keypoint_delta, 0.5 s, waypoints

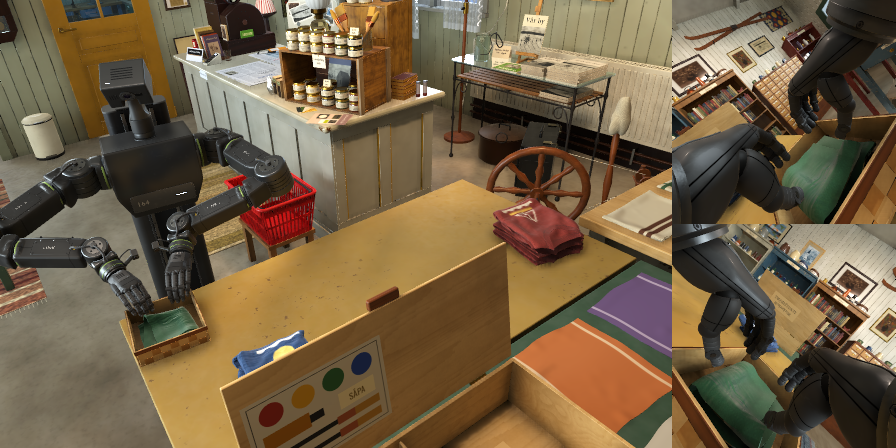R -544 809 990, 38 88 -30, 61 -48 -63, 34, tips 12 16 105, 17 62 106, 3 63 105, -10 63 102, -23 64 92. L -478 810 1030, 2 88 -47, -11 47 88, 33, tips 13 -16 105, 18 -63 105, 3 -62 105, -10 -63 103, -23 -65 92. Base. Camera 888, -4 52 86, 100 8 0

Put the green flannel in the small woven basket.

R517431413435508571447550579t500500500i500501500m500501500r500500500l500500500 L555434439479506589470546586t500500500i500500500m500500500r500500500l500500500 B500500500
